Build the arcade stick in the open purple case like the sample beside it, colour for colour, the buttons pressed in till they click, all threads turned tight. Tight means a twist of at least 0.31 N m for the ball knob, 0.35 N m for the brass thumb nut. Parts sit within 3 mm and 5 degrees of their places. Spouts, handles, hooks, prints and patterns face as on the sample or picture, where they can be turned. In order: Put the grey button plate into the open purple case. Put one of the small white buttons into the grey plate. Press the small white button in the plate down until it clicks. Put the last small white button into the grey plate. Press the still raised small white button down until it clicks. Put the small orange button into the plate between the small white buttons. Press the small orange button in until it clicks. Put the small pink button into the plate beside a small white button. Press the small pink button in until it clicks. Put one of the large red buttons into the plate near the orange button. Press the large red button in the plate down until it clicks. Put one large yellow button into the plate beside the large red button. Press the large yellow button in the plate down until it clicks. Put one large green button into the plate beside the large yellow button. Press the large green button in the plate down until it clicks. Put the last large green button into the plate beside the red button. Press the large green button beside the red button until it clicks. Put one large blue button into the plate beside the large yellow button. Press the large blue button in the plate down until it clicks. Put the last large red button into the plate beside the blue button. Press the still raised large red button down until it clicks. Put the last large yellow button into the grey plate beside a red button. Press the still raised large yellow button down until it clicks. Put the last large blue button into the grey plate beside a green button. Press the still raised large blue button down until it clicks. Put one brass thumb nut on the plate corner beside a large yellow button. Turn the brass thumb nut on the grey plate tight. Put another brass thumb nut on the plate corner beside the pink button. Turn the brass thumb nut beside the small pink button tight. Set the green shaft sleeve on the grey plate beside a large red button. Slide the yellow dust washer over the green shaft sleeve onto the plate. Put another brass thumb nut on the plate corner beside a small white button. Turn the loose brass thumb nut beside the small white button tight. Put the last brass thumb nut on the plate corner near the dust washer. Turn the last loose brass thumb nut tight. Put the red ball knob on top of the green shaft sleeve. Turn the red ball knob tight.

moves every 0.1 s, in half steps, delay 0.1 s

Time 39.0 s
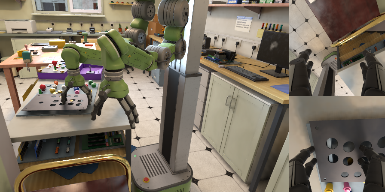C524 R415615482501600501400501491113t518436647i518565647m482565647r482436647e463565540 L476590398500600500405500531126t518574647i518426647m482426647r482574647e515549461

Rt500527502i500458501m500458501r500541501
hold
Ri500461500m500461500
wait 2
R501492503
R501482507498498499500
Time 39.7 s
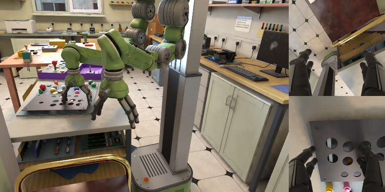C524 R415615482501600501400501491109t518437648i518562648m482562648r482437648e463565540 L476590398500600500405500531126t518574647i518426647m482426647r482574647e515549461

R500472520498494499500
R498466536499490502500
R496468555501484503500
R495470572501478503500
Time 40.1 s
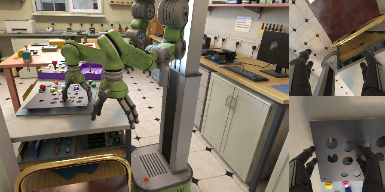C524 R415611485502600500401502487109t518437648i518562648m482562648r482437648e464565542 L476590398500600500405500531126t518574647i518426647m482426647r482574647e515549461

R493474588499472502500
R491478598499468502500e516514555
R490480605501466503500
R490480605501468503500
